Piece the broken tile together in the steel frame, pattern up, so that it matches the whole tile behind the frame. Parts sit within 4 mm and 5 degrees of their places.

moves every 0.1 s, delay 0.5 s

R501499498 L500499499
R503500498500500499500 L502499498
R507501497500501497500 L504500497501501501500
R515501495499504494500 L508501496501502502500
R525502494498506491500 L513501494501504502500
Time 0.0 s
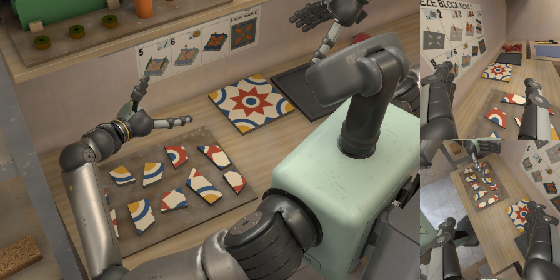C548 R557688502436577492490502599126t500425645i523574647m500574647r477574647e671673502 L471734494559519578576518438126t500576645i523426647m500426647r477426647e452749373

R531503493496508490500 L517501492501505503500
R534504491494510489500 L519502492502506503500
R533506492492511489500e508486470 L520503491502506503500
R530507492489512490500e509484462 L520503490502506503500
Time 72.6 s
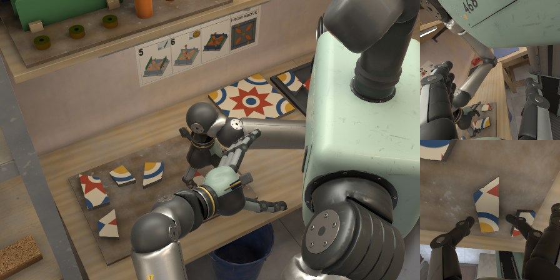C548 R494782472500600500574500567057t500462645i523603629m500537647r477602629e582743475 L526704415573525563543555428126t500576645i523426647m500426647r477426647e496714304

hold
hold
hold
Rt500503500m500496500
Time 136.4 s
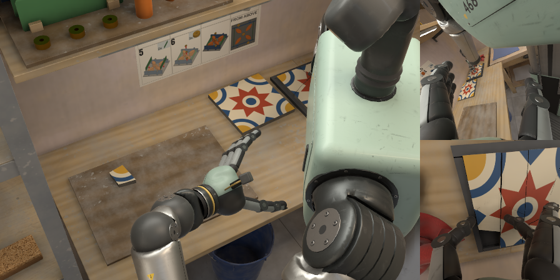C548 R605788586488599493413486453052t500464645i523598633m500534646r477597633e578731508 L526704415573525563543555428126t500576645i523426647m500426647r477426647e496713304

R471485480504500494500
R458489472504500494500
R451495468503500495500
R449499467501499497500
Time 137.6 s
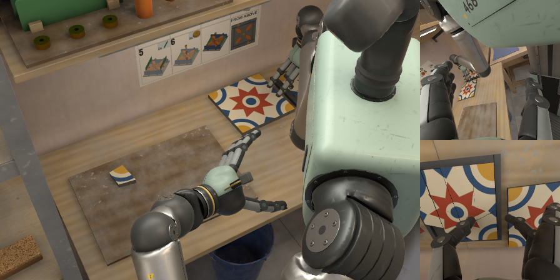C548 R565778561501600500413501450054t500463645i523599632m500535646r477602630e562744475 L526704415574525563543555428126t500576645i523426647m500426647r477426647e496714304

R450501467499498501500
R451501468
R452500468500498501500
R451500467
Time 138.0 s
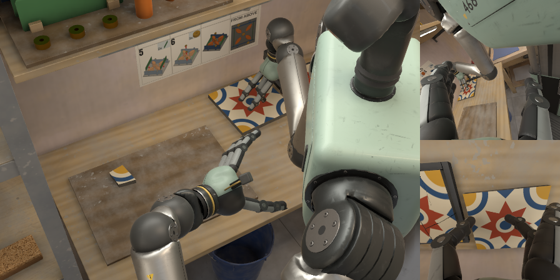C548 R546778549501600500414501449054t500463645i523599632m500535646r477602630e561745466 L526704415574525563543555428126t500576645i523426647m500426647r477426647e496713304

R451500467499498500500
R452500468
R451501469500498501500
R451501469
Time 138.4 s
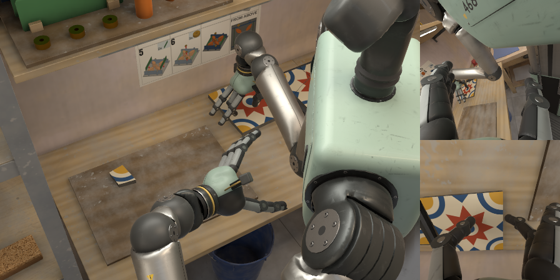C548 R520778533500600500416501446054t500463645i523599632m500535646r477602630e561745457 L526704415573525563543555428126t500576645i523426647m500426647r477426647e496713304

R451500468499499501500
R451500468499498501500
R451500469500498500500
R451500469
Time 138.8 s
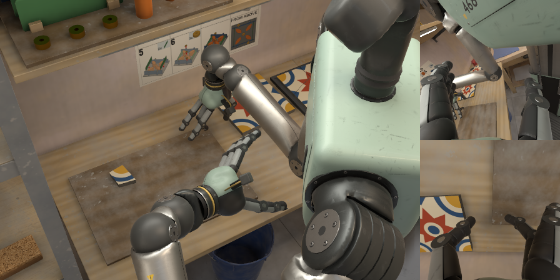C548 R498778519501600500417501444054t500463645i523599632m500535646r477602630e560745458 L526704415573525563543555428126t500576645i523426647m500426647r477426647e496713304

R451499469500499501500
R451500469500498501500
R452501469
R453503470
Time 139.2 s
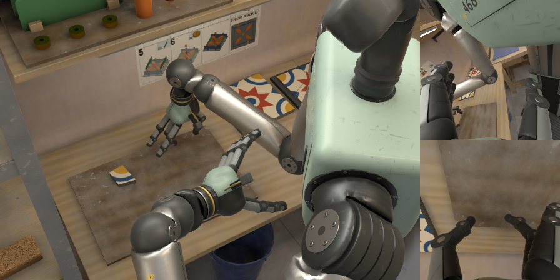C548 R476778505501600500418501442054t500463645i523599632m500535646r477602630e552744463 L526704415573525563543555428126t500576645i523426647m500426647r477426647e496713304

R459504474500499501500
R468504481
R479503487499499501500
R490502493
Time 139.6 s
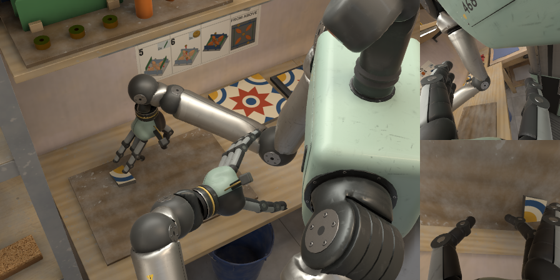C548 R456779492501600501419501441054t500463645i523599632m500535646r477602630e542741465 L526704415573525563543555428126t500576645i523426647m500426647r477426647e496713304

R497500497
hold
hold
hold
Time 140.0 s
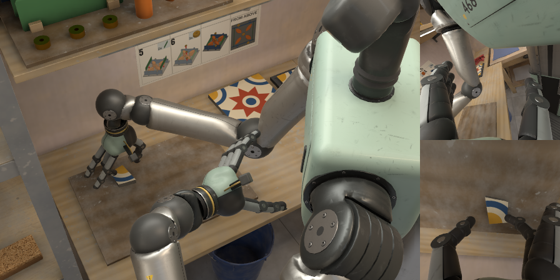C548 R438780481501600500420501440054t500463645i523599632m500535646r477602630e527735467 L526704414573525563543555428126t500576645i523426647m500426647r477426647e496713304

hold
hold
R500507499500499500500
R498515498
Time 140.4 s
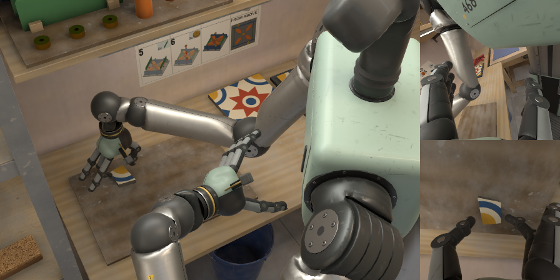C548 R437781480500600500420500439054t500463645i523599632m500535646r477602630e526735467 L526704414573525563543555428126t500576645i523426647m500426647r477426647e496714303

R499515499
R501511501
R502507501
R501504500
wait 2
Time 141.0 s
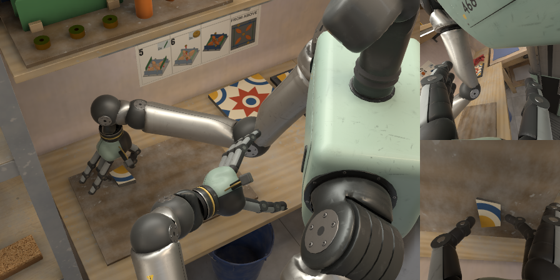C548 R436785479500600500421500439054t500463645i523599632m500535646r477602630e526734467 L526704414573525563543555428126t500576645i523426647m500426647r477426647e496713303

hold
hold
Rt500502500i500503497m500499500
Rt500505500m500495500
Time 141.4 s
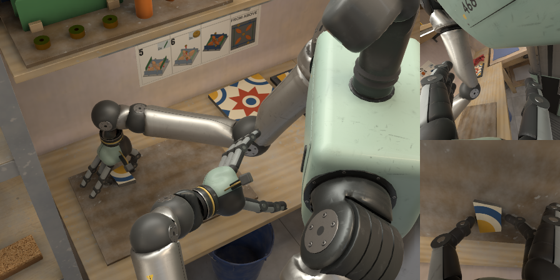C548 R436788480500600500421500439054t500463645i523599632m500535646r477602630e526735468 L526704414573525563543555428126t500576645i523426647m500426647r477426647e496713304

hold
Rt500505500m500495500
Rt500501500m500495500
Rt500499500m500495500
Rm500495500
Rt500503500m500497500
Rt500507499i500502498m500493498r500497503
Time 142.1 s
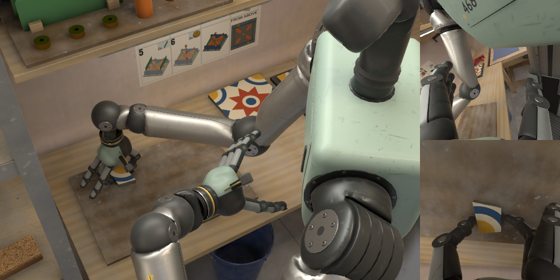C548 R436788480500600500421500439047t500467645i523599633m500531646r477602630e526735468 L526704414573525563543555428126t500576645i523426647m500426647r477426647e496713304

Rt500510498i500498502m500489497r500494505
R501498500i500495504m500488497
R501494500t500510498i500494504m500487497r500494505
R501488500i500494504r500494505
R501484500i500495504r500493505
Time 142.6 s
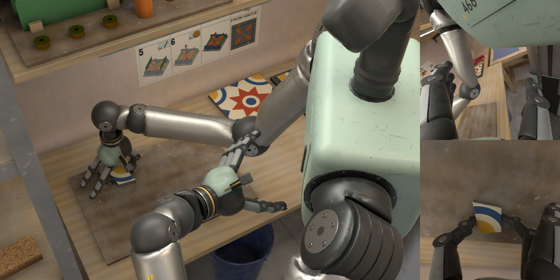C548 R436788480500600500421500439042t500468645i523598633m500527647r477602630e526735468 L526704414573525563543555428126t500576645i523426647m500426647r477426647e496713304

R502482500i500493504
R506482503
R513485509i500496502m500486496r500496503
R527488519500501500500i500496502r500495503
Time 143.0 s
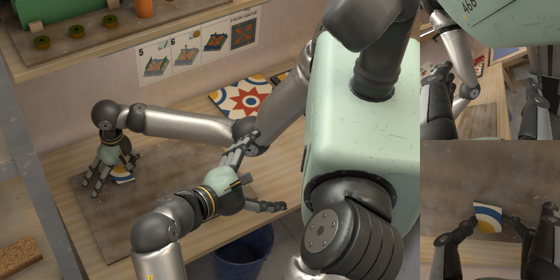C548 R436786480500600500421500439040t500469645i523591638m500527646r477595636e526735467 L526704415573525563543555428126t500576645i523426647m500426647r477426647e496713304

R539490528i500495502r500496502
R547494534500501500500r500499500
R549497536500502500500i500496502r500499500
R549499536i500497501r500497502
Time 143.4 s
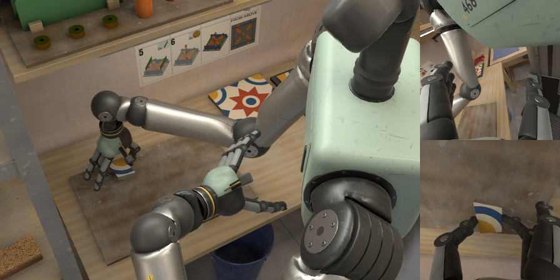C548 R439779481500600500421500439040t500469645i523585642m500527647r477589640e527735466 L526704414573525563543555428126t500576645i523426647m500426647r477426647e496713304

R548499535500502499500r500495502
R548499535500502499500
R547499536500502500500
R548498537500502500500r500497501
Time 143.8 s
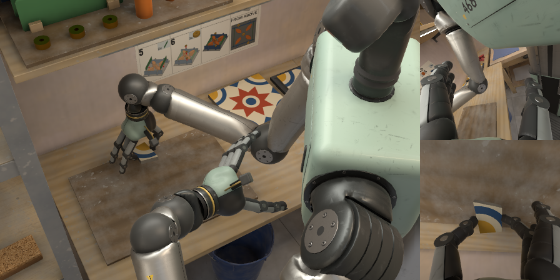C548 R458776496499600500419499441040t500469645i523580644m500527647r477585642e540741465 L526704415573525563543555428126t500576645i523426647m500426647r477426647e496714303

R549498537
R549499536500502499500
R548499536
R548498537501502500500
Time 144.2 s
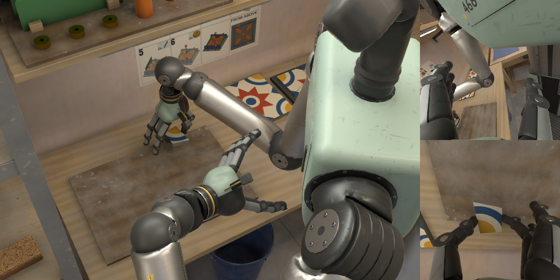C548 R479777512499600500418499443040t500469645i523577645m500527647r477580644e550743463 L526704415573525563543555428126t500576645i523426647m500426647r477426647e496713304

R548498537501502500500
R549498537501502499500
R549498537500502499500
R548498536500502500500
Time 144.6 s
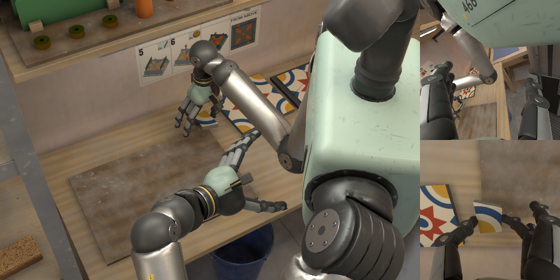C548 R500777528500600499416499445040t500469645i523577645m500527647r477578645e555744462 L526704415573525563543555428126t500576645i523426647m500426647r477426647e496713304

R548498537501502500500
R549498536501502499500
R550498537501502499500
R549498537501502499500
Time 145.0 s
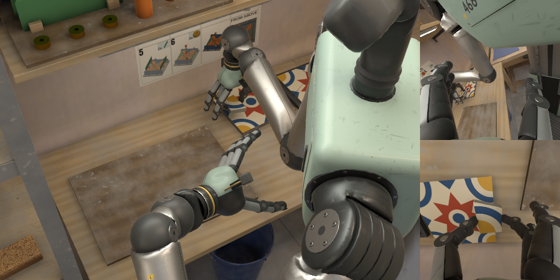C548 R519777542500600499415500447040t500469645i523577645m500527647r477578645e556744465 L526704415573525563543555428126t500576645i523426647m500426647r477426647e496713304

R549498537500502499500
R549498536500502500500
R550497536501502500500
R549497535
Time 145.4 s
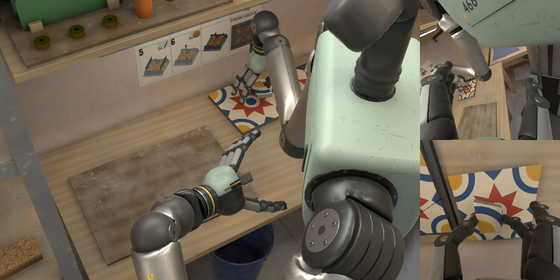C548 R543777560500600499413499450040t500469645i523577645m500527647r477578645e557743477 L526704415573525563543555428126t500576645i523426647m500426647r477426647e496713304

R550498535501501499500
R549503535
R549507535
R543511530
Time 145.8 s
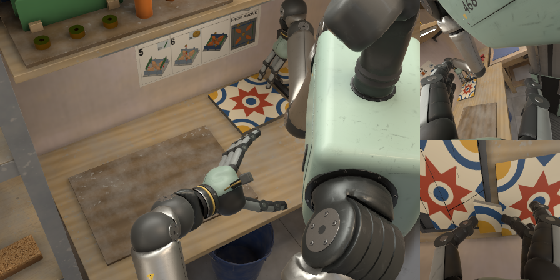C548 R562777575499600499412499453040t500469645i523577645m500527647r477578645e560741488 L526704415573525563543555428126t500576645i523426647m500426647r477426647e496713304

R533513523501500499500
R522511514
R513506507
R505502502
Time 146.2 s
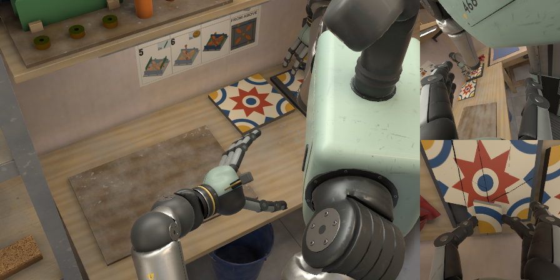C548 R586779593499600499411499454040t500469645i523577645m500527647r477578645e572732507 L526704415573525563543555428126t500576645i523426647m500426647r477426647e496713303

hold
hold
hold
hold
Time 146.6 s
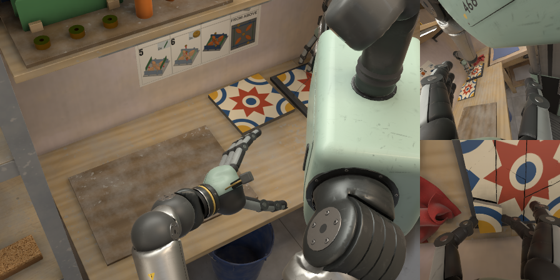C548 R596784601499600499411499453040t500469645i523577645m500527647r477578645e579727514 L526704415573525563543555428126t500576645i523426647m500426647r477426647e496713303

R502500500
R503502500499500500500
R502502500
R501503499
R501503499
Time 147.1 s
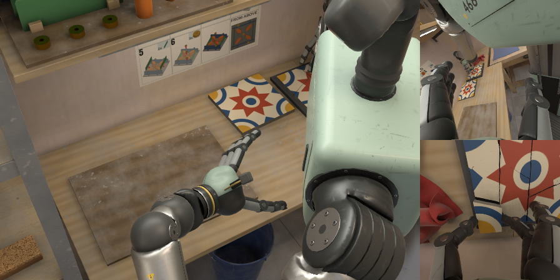C548 R596785601500600500411500454040t500469645i523577645m500527647r477578645e579727514 L526704415573525563543555428126t500576645i523426647m500426647r477426647e496713303

R501503499
R500501499
R500500499500500501500
R502501500497500505500
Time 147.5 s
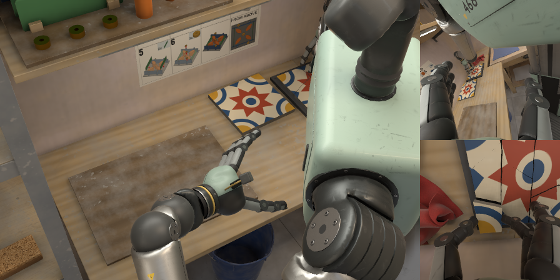C548 R597786601500600499411499454040t500469645i523577645m500527647r477578645e580726515 L526704415573525563543555428126t500576645i523426647m500426647r477426647e496713303

R504502500495500509500
R504501500495500508500
R502500500497500505500
R501499499499500503500
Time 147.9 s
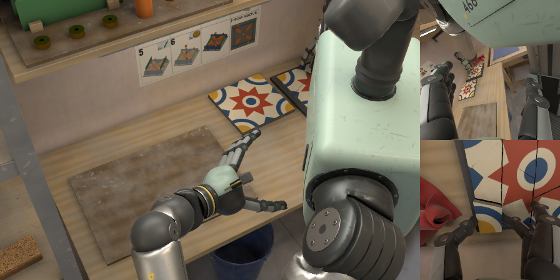C548 R596788601500600499411499454040t500469645i523577645m500527647r477578645e580726515 L526704415573525563543555428126t500576645i523426647m500426647r477426647e496713303

R501499499
hold
hold
Rt500507499m500490498
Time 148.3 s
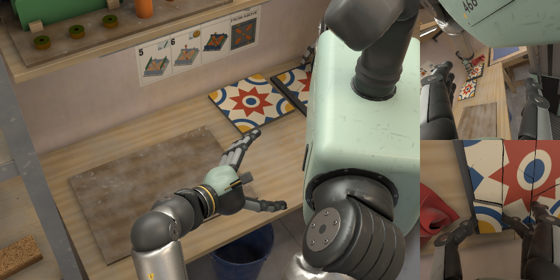C548 R597789602489599492412487454040t500469645i523577645m500527646r477578645e581721520 L526704415573525563543555428126t500576645i523426647m500426647r477426647e496713303

R501498499t500502499m500496499
R500497499t500499500m500501500
hold
R500498498t500499500m500501500
R501497498t500499500
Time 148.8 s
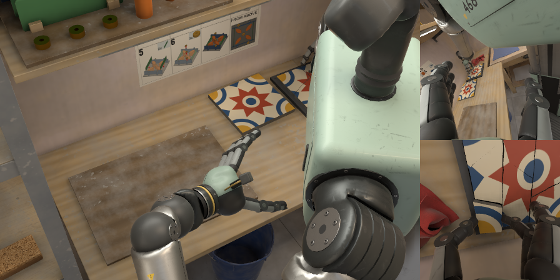C548 R597789602487599492413485454040t500469645i523577645m500527647r477578645e581720521 L526704415573525563543555428126t500576645i523426647m500426647r477426647e496713303

Rt500497500i500510495m500504500r500509495
Rt500498500i500514493r500517491
Ri500518490r500517490
Ri500515490r500513491
Rt500499500i500511492m500502500r500509493
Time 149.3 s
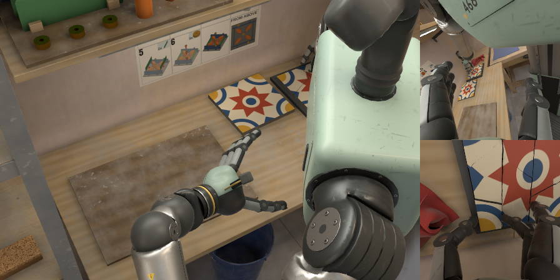C548 R597788602487599492413485454043t500468645i523577645m500529647r477578645e581720521 L526704415573525563543555428126t500576645i523426647m500426647r477426647e496713303

R500495499t500495500m500505500r500507494
R500491499t500492500m500508500
R501488499t500489500i500504497m500511500r500503498
R501486498t500490500m500509500
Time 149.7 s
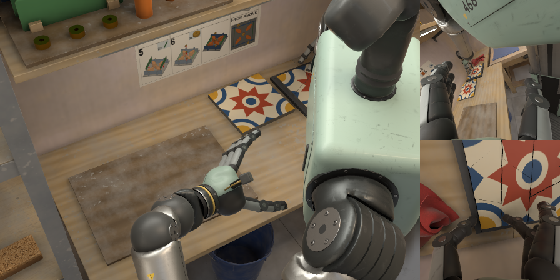C548 R597788602487599492413485454048t500466645i523594636m500532647r477594636e581720521 L526704415573525563543555428126t500576645i523426647m500426647r477426647e496713303

R505481500503500498500m500506500
R511478502507500496500
R520477504514501493500
R529478506521501490500
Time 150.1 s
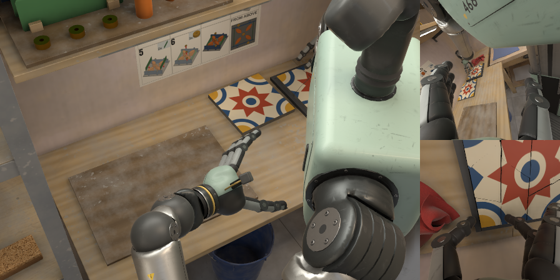C548 R597786602487599492413485454059t500461645i523600631m500538647r477601630e581720521 L526704415573525563543555428126t500576645i523426647m500426647r477426647e496713303

R534481507524501489500
R535484508524502488500
R534488509524502488500
R531491508523501488500e519515465
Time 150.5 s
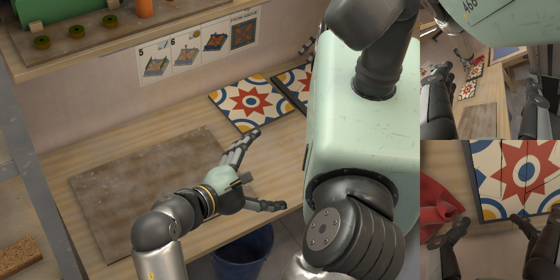C548 R600778603492600500412493453074t500454645i523603629m500545647r477603629e580724517 L526704415573525563543555428126t500576645i523426647m500426647r477426647e496713303

R524494506518501491500
R515496503511501495500
R507498501505500498500
R503499499502500499500
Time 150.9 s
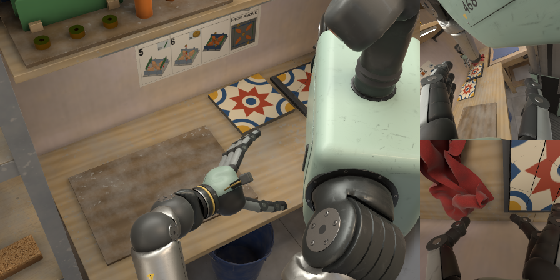C548 R616770607510594534412524459074t500453645i523603629m500545647r477603629e586732503 L526704415573525563543555428126t500576645i523426647m500426647r477426647e496713304

hold
hold
hold
hold
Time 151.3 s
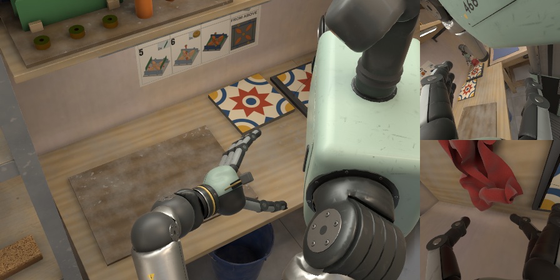C548 R625768610521582553415542468074t500453645i523603629m500545647r477603629e590735495 L526704415573525563543555428126t500576645i523426647m500426647r477426647e496714304

hold
hold
hold
hold
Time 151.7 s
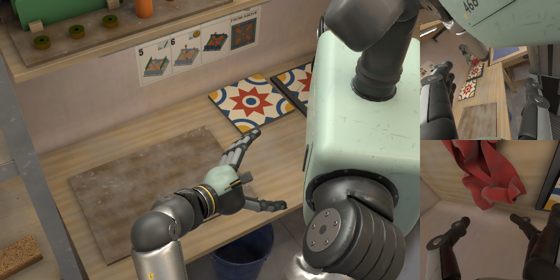C548 R625768610521581554415543469074t500453645i523603629m500545647r477603629e591735494 L526704415573525563543555428126t500576645i523426647m500426647r477426647e496714304

hold
hold
hold
hold
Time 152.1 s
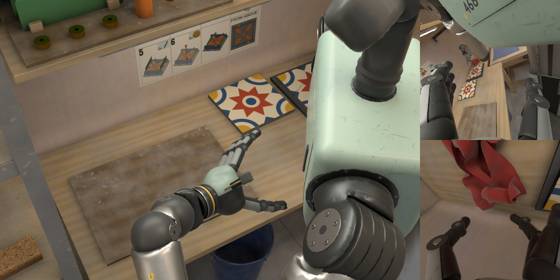C548 R625768610521581554415543468074t500453645i523603629m500545647r477603629e591735494 L526704415573525563543555428126t500576645i523426647m500426647r477426647e496714304

hold
hold
hold
hold
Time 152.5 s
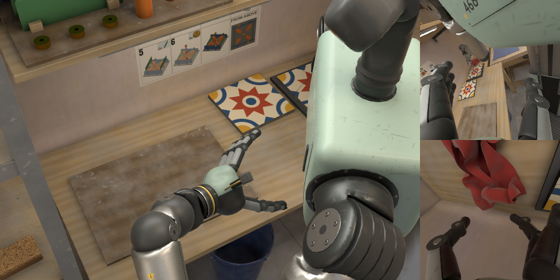C548 R625768610521581554415543468074t500453645i523603629m500545647r477603629e591735494 L526704415573525563543555428126t500576645i523426647m500426647r477426647e496714304

done
